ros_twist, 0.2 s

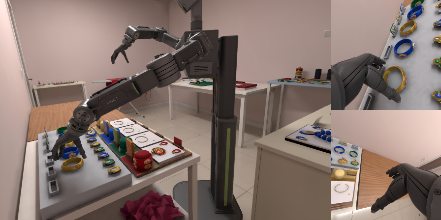R 531 -164 375, 0 0 -100, 100 0 0, 81, tips 13 -10 103, 18 89 104, 3 90 105, -11 90 102, -24 88 86. L 588 476 46, 0 -1 -100, -99 11 0, 81, tips 13 10 103, 18 -89 104, 3 -90 105, -11 -90 102, -24 -87 86. Base. Camera 212 1087 378, 3 -96 -27, -100 -2 -5

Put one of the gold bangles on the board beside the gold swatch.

right_twist: {linear: {x: 0.000, y: 0.000, z: 0.000}, angular: {x: 0.00, y: 0.00, z: 0.00}}
right_gripper: {position: 0.081}
right_thumb: {thumb_x: 0.000, thumb_y: 0.000, thumb_z: 0.000}
right_index: {index_x: 0.000, index_y: 0.000, index_z: 0.000}
right_middle: {middle_x: 0.000, middle_y: 0.000, middle_z: 0.000}
right_ring: {ring_x: 0.000, ring_y: 0.000, ring_z: 0.000}
right_little: {little_x: 0.000, little_y: 0.000, little_z: 0.000}
left_twist: {linear: {x: 0.000, y: 0.001, z: -0.022}, angular: {x: -0.02, y: 0.00, z: 0.01}}
left_gripper: {position: 0.081}
left_thumb: {thumb_x: 0.000, thumb_y: 0.000, thumb_z: 0.000}
left_index: {index_x: 0.000, index_y: 0.000, index_z: 0.000}
left_middle: {middle_x: 0.000, middle_y: 0.000, middle_z: 0.000}
left_ring: {ring_x: 0.000, ring_y: 0.000, ring_z: 0.000}
left_little: {little_x: 0.000, little_y: 0.000, little_z: 0.000}
cmd_vel: {linear: {x: 0.000, y: 0.000}, angular: {z: 0.00}}
